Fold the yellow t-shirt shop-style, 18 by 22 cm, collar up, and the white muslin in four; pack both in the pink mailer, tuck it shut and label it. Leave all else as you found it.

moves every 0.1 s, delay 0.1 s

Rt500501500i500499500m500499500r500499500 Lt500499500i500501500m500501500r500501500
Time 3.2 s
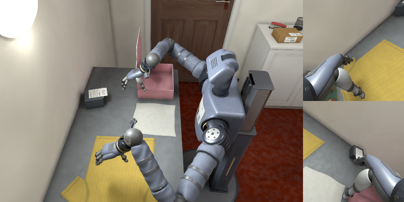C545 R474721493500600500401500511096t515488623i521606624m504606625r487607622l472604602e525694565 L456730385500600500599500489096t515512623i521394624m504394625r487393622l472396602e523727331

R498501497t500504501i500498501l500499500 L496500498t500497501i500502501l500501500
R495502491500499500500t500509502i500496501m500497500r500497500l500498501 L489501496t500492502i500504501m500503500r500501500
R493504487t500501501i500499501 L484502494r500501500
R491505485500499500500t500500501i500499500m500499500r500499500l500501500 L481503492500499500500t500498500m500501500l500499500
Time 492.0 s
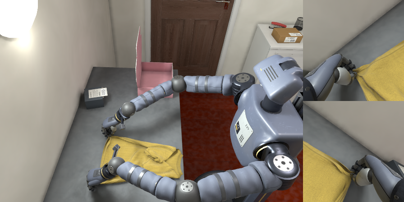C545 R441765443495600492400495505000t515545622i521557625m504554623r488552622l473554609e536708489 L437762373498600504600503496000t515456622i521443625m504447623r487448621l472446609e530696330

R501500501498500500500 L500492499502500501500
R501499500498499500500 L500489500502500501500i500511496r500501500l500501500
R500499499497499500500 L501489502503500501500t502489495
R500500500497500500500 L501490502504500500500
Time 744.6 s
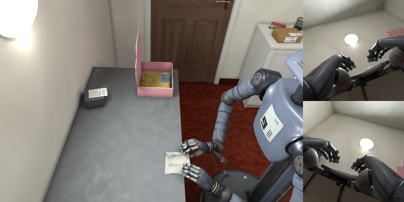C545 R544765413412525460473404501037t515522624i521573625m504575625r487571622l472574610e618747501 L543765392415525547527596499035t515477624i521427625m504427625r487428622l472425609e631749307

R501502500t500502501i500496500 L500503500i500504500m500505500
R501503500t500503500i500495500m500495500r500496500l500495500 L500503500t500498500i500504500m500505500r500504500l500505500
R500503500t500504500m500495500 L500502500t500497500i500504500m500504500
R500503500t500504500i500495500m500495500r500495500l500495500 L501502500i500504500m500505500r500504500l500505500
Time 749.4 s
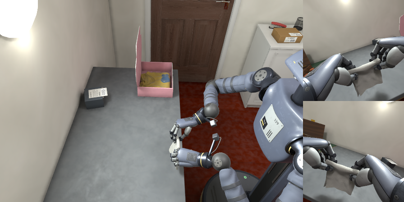C545 R530733413465584458407463504000t516540623i522554625m504555625r488549621l473551610e591729506 L529733393469584545593537496000t516461624i521446626m504447626r488449620l472450609e597731301

R495484501499500494500 L495484500499500494500
R495485501499500495500 L495485501500500495500
R495485501500500496500 L496485501500500495500
R496485500500500496500 L496485500500500496500
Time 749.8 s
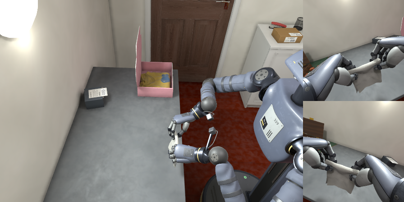C545 R528726413473586457404472504000t516540623i522554625m504555625r488549621l473551610e585725505 L527726393476586545596528496000t516461624i521446626m504447626r488449620l472450609e590726302

R497485500500500496500 L496485499500500497500
R497486500500500497500e490489497 L497486500500500497500
R497486500500500498500e491491498 L498486501500500498500
R499487500e492492497 L499487500500500498500
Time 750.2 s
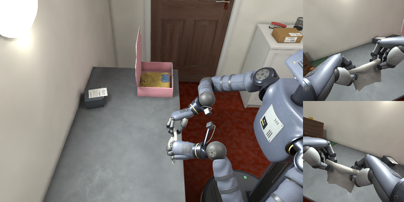C545 R526720413477588458403477504000t516540623i522554625m504555625r488549621l473551610e580721503 L525720393481587545597523496000t516461624i521446626m504447626r488449620l472450609e585722304

R500488500500500499500 L499488500
R500492500 L499492500
hold
hold
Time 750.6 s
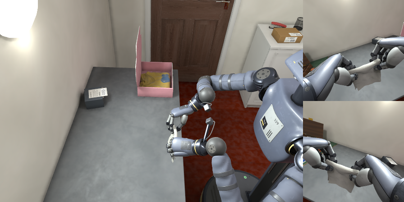C545 R526715413479588458402478504000t516540623i522554625m504555625r488549621l473551610e577718502 L525715393483588545598521496000t516461624i521446626m504447626r488449620l472450609e582720305

hold
hold
hold
B500500498
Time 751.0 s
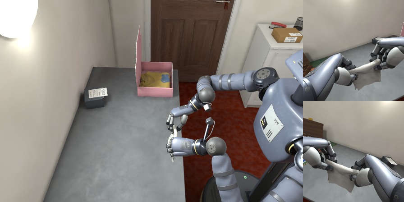C545 R526715413479588458402478504000t516540623i522554625m504555625r488549621l473551610e577718502 L525715393483588545598521496000t516461624i521446626m504447626r488449620l472450609e582720305

B500500493
B500500486
B500500480
B500500473
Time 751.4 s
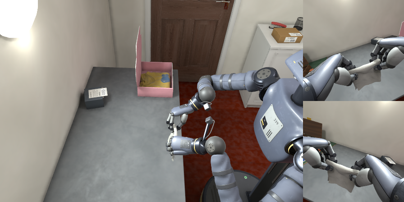C545 R526715416478588458403478506000t516540623i522554625m504555625r488549621l473551610e579718503 L524715395484588545598521494000t516461624i521446626m504447626r488449620l472450609e580720306

B500500467
B500500460
R500500501 L500500501 B500500455
B500500449
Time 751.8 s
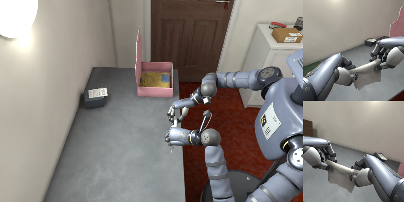C545 R528715428474588460404478516000t516540623i522554625m504555625r488549621l473551610e589718510 L524715408488588547597521485000t516461624i521446626m504447626r488449620l472450609e571720314

B500500444
R501499501 B500500440
B500500436
R501500500499501500500 L501500501 B500500431
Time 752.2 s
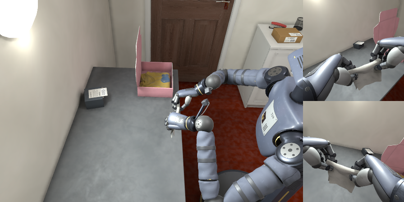C545 R534715450468588465408478532000t516540623i522554625m504555625r488549621l473551610e608718520 L527715431496588548593521469000t516461624i521446626m504447626r488449620l472450609e557720330

R500500500 B500500427
R500500500500500500500 L501499501499501500500 B500500424
L501499500 B500500422
R501500500 L500500500500500500500 B500500419
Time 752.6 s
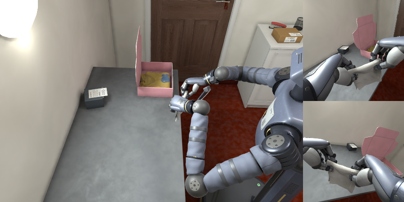C545 R546715476461588473417479552000t515540623i522554625m504555625r488549621l473551610e635718527 L536715458507588547583521449000t516461624i521446626m504447626r488449620l472450609e543720354

B500500417
B500500416
B500500416
B500500416
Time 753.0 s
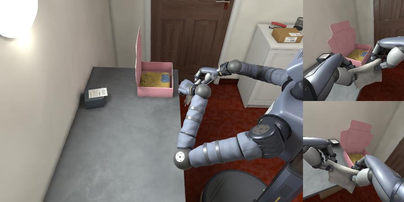C545 R568715501455588484433479571000t515540623i522554625m504555625r488549621l473551610e666718529 L553715487519588544568521429000t516461624i521446626m504447626r488449620l472450609e534720383

L501499499 B500500417
B500500418
B500500419
B500500421
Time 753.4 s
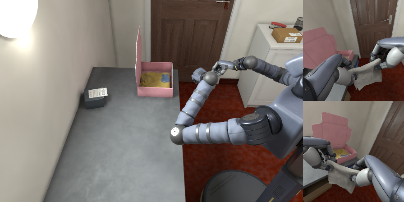C545 R595715520453588496453479585000t515540623i522554625m504555625r488549621l473551610e697718522 L577715510529588538548521415000t516461624i521446626m504447626r488449620l472450609e532720415

B500500424
B500500427
B500500430
B500500434
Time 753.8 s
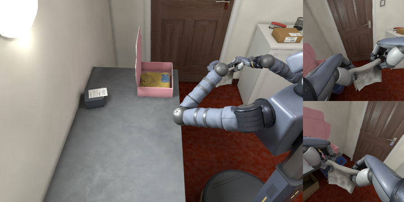C545 R623715530453588507474479594000t515540623i522554625m504555625r488549621l473551610e724718509 L604715525537588530526521406000t516461624i521445626m504447626r488449620l472450609e538720443

L499500500 B500500439
R499499500l500499500 B500500444
B500500450
L499500499 B500500455
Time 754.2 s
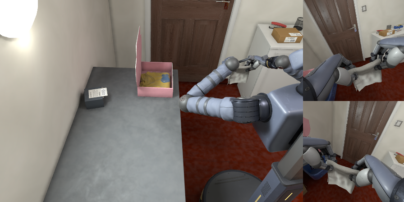C545 R648715534455588516492479597000t515540623i522554625m504555626r488549621l473551610e742718494 L628715533542588522508521403000t516461624i521445626m504447626r488449620l472450609e547720465

B500500461
B500500467
Ri498489496 B500500473
R499500500 L499500500 B500500479
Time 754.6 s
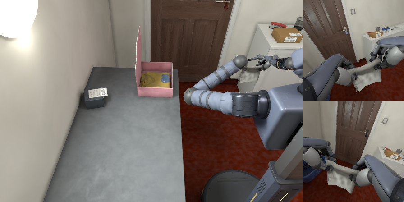C545 R664715534457588521504479598000t515540623i522554625m504555626r488549621l473550610e752718483 L643715535544588517496521402000t516461624i521445626m504447625r488449620l472450609e555720477

B500500486
R499500500m500494497 L498500500 B500500493
B502500498
B507500500
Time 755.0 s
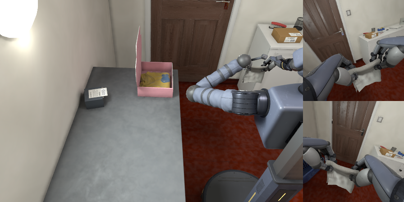C545 R670715534458588523509479597000t514540623i521554626m504555626r488549621l473550610e756718478 L649715536545588515491521403000t516461624i521445626m504447625r488449620l472450609e559720482

B514500501
B521500501
R500501502 B528500500
B535500500
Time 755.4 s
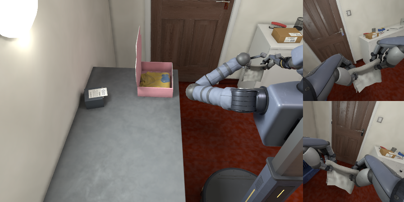C545 R669715539458588523509478597000t514540623i521554626m503555625r488549621l473550610e756718484 L649715541545588515492521403000t516461624i521445626m504447625r488449620l472450609e559720487

L500500501 B542500500
B548500500
B553500500
B557500500
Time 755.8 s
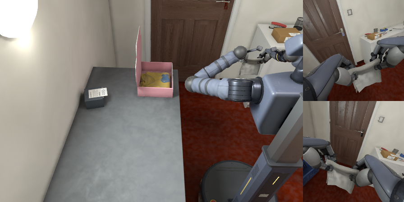C545 R670715557458588523509478597000t514540623i521554626m503555625r488549621l473550610e756718502 L649715559545588515492521403000t516461624i521445626m504447625r488449620l472450609e559720505

B561500500
B565500499
B568500499
B570500500
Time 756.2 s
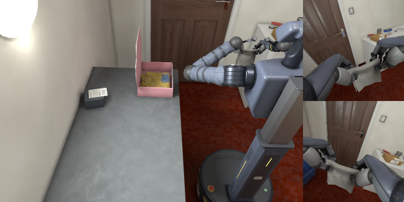C545 R670715583458588523509478597000t514540623i521554626m503555625r488549621l473550610e757718528 L650715585545588515491521403000t516461624i521445626m504447625r488449620l472450609e560720532

B571500500
B571500500
B570500500
B569500500
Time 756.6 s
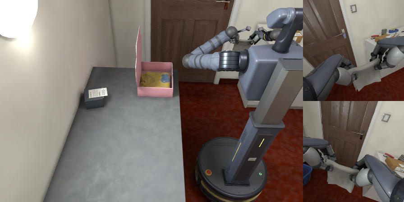C545 R671715615458588523509479597000t514540623i521554626m503555625r488549621l473550610e757718559 L651715617545588515491521403000t516461624i521445626m504447625r488449620l472450609e561720563

B568500499
B565500499
B561500500
B557500500
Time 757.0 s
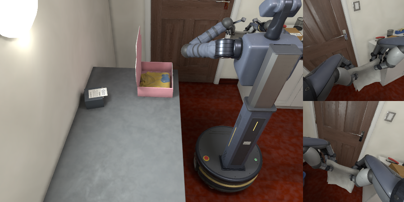C545 R672715645458588523509479597000t514540623i521554626m503555625r488549621l473550610e758718589 L652715647545588515491521403000t516461624i521445626m504447625r488449620l472450609e561720593

B553500500
B547500500
B541500500
B535500500
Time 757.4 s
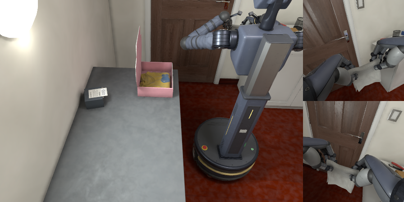C545 R673715669458588523509479597000t514540623i521554626m503555625r488549621l473550610e759718613 L653715670545588515491521403000t516461624i521445626m504447625r488449620l472450609e562720617

B528500500
B521500500
L500499498 B514500500
B507500500
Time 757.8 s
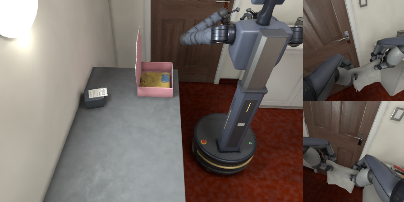C545 R673715682458588523509479597000t514540623i521554626m503555625r488549621l473550610e759718626 L653715683545588515491521403000t516461624i521445626m504447625r488449620l472450609e562720630

B501500502
B499500507
B500500515
B500500522
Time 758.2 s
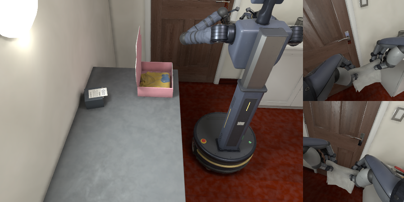C545 R672715683458588523508479597000t514540623i521554626m503555625r488549621l473550610e759718628 L652715684545588515492521403000t516461624i521445626m504447625r488449620l472450609e562720630

B500500529
R499500500 L499500500 B500500535
B500500541
B500500547
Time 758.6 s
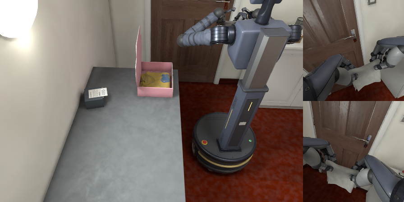C545 R661715684456588519500479598000t514540623i521554626m503555625r488549621l473550610e752718636 L641715684544588519500521402000t516461624i521445626m504447625r488449620l472450609e556720622

R499500500 L499500500500499500500 B500500552
R499500500500499500500 B500500557
L499500499 B500500562
B500500567
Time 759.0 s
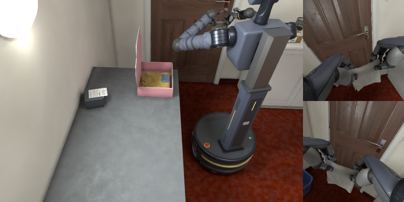C545 R641715682454588512484479596000t514540623i521554626m503555625r488549621l473550610e738718650 L621715679540588526516521404000t516461624i521445626m504447625r488449620l472450609e546720605

B500500571
R499500500 B500500574
B500500577
B500500580
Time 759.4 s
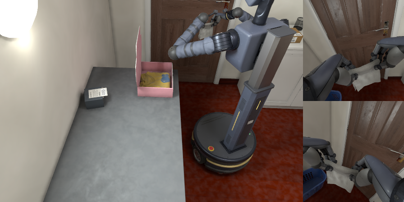C545 R614715676452588502464479591000t514540623i521554626m503555625r488549621l473550610e716718664 L595715668533588534536521409000t516460624i521445626m504447625r488449620l472450609e538720580

R500499499 B500500582
B500500583
B500500583
B500500583
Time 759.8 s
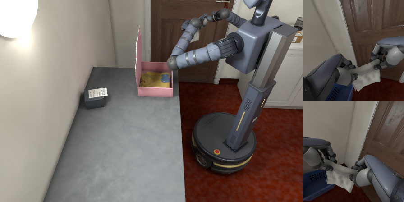C545 R585715660453588490443479579000t515540623i521554626m503555625r488549621l473550610e686718675 L568715649524588541558521421000t516460624i521445626m504447625r488449620l472450609e535720549

B500500583
B500500583
B500500581
B500500578
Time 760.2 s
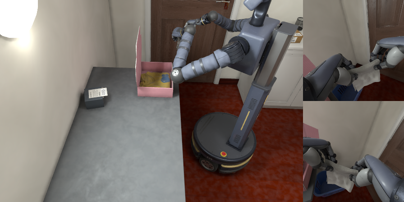C545 R560715638457588478424479562000t515540623i521554626m503555625r488549621l473550610e655718678 L547715623513588546576521438000t515460624i521445626m504447625r488449620l472450609e540720518

B500500576
B500500573
B500500569
B500500564
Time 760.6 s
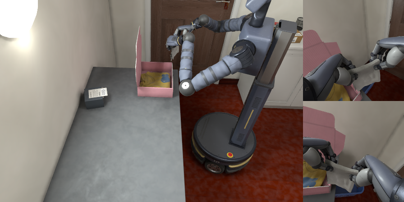C545 R543715613464588469412479543000t515540623i521554626m503555625r488549621l473550610e626718674 L534715595502588547588521458000t515460624i521445626m504447625r488449620l472450609e552720491

B500500559
R501500501 B500500555
B500500549
B500500543
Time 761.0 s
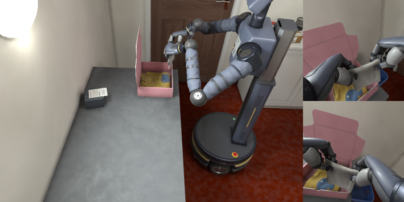C545 R534715591470588463406479526000t515540623i521554626m503555625r488549621l473550610e604718666 L529715571493588547594521475000t515460624i521445626m504447625r488449620l472450609e565720473

B500500537
L500500501 B500500532
B500500525
R500500501 B500500518
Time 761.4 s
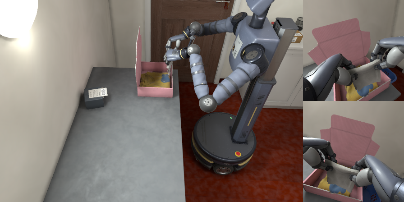C545 R531715576475588460403479514000t515540623i521554626m503555625r488549621l473550610e592718658 L528715556488588546597521486000t515460624i521445626m504447625r488449620l472450609e575720462

R500500502 L500499502 B500500511
hold
L500500501
hold
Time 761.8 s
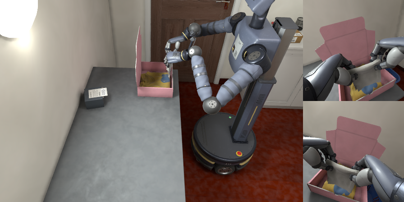C545 R530715571476588459403479511000t515540623i521554626m503555625r488549621l473550610e588718656 L528715551486588545597521490000t515460624i521445626m504447625r488449620l472450609e579720460

hold
hold
R499504500500499500500 L500504500500499500500
R498507500500498500500 L500508500500498500500
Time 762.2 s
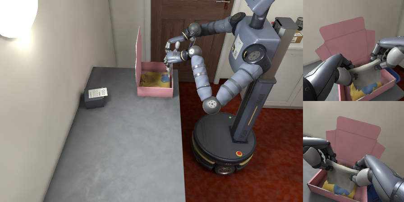C545 R530715571476588459403479511000t515540623i521554626m503555625r488549621l473550610e588718656 L528715551486588545597521490000t515460624i521445626m504447625r488449620l472450609e579720460

R498509501500498500500 L500509500500498500500
R497509500500498499500 L499509500500498499500
R497510500500498499500 L498510500500498499500
R497510500499498499500 L498510500500498499500
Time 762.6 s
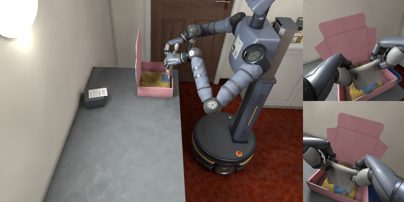C545 R529719571478588458402479508000t515540623i521554626m503555625r488549621l473550610e590719657 L527719551485588545598520493000t515460624i521445626m504447625r488449620l472450609e580722460

R496510500499498499500 L498510500
R496510501500498499500 L497510501500499499500
R496510501500499499500 L496511500500499499500
R495511500500500498500 L496511500500499498500
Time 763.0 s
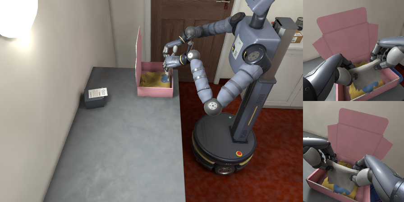C545 R527724572481588457402481505000t515540623i521554626m503555625r488549621l473550610e592721658 L526724551486588545598519495000t515460624i521445626m504447625r488449620l472450609e581724460

R495511500500500498500 L496511500
R495510500500500498500 L496511500500500498500
R494511500500500497500 L495510500500500497500
R494511500500500497500 L494510500500500497500
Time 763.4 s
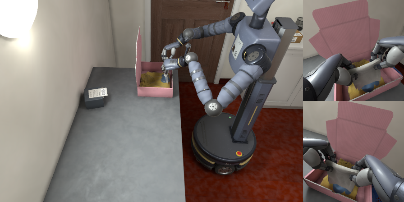C545 R525729572484589457401484505000t515540623i521554626m503555625r488549621l473550610e592722658 L524729551488589545599516495000t515460624i521445626m504447625r488449620l472450609e582725461

R493510501500500497500 L493510500500500497500
R493510500500500497500 L493510501500500497500
R493509500500500497500 L492510500499500497500
R492509500499500497500 L492510500499500497500
